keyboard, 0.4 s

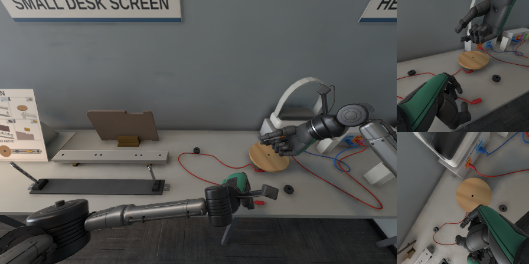R 220 348 354, -89 40 21, 45 85 27, 9, tips 15 30 124, 15 64 125, 6 44 74, -10 40 66, -21 39 59. L 168 471 224, 54 84 -5, -8 -1 -100, 11, tips 17 -28 106, 17 -66 107, 6 -43 75, -10 -40 66, -22 -39 60. Base. Head 0 35. Camera 521, 0 66 75, 100 0 0

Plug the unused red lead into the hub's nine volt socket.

R> x1 L> d1 f13
